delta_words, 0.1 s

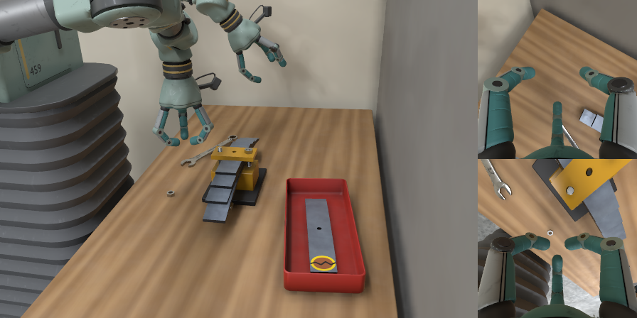R -135 400 915, -1 100 0, 12 0 -99, 26, tips 0 -21 132, 18 11 132, -18 10 132. L 71 327 1256, 61 78 12, 61 -37 -70, 80, tips 0 48 147, 41 -24 147, -41 -24 147. Base. Camera 1368, -2 44 90, 100 4 0

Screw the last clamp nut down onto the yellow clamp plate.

R left 17 down 19 near 2 ccw 24 open 1t500500500i501501499m500500500 L right 0 open 1t500500500i500500500m500500500 B500500500
